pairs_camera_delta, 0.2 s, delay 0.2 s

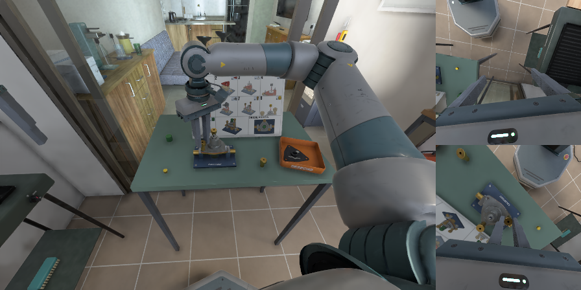R -54 -12 546, -1 74 68, -77 43 -47, 23. L -476 2 340, 0 74 68, -93 25 -28, 128. Camera 468, 0 -74 -68

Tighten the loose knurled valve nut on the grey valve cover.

R: position x=+0 y=+1 z=+0 rotation rx=-0.1 ry=+40.1 rz=+36.8 grip=-23 | L: position x=+0 y=+0 z=+0 rotation rx=+0.0 ry=+0.0 rz=+0.0
